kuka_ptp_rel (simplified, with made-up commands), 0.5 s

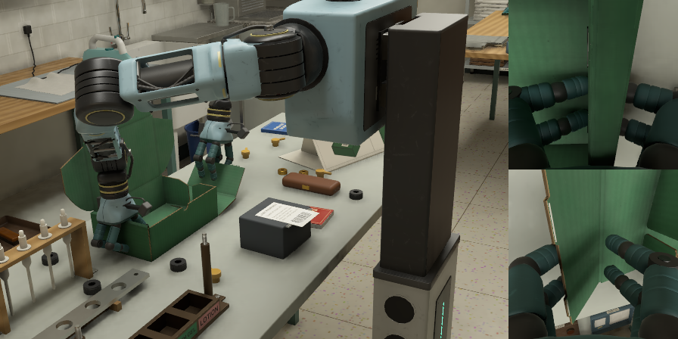R joints 74 47 -101 95 88 -57 -43, 467 -151 61, 1 28 -96, 2 96 28, 24, tips 19 -21 131, 19 20 131, -19 20 131, -19 -21 131. L joints 85 31 -125 82 -87 55 140, 472 195 1, -6 3 -100, 1 100 3, 3, tips 19 10 107, 19 -9 108, -19 -9 108, -19 10 108. Torso joints 818. Base. Camera -419 1114 662, 48 -80 -36, -86 -50 -4

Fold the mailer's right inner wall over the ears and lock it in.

R: PTP_REL {A1 3.05, A2 -7.39, A3 -2.86, A4 -1.46, A5 -3.64, A6 -5.43, A7 8.07}
R: GRIP(23.1)
R: SET_thumb({thumb_x 0.0, thumb_y 1.0, thumb_z -0.8})
L: GRIP(0.0)
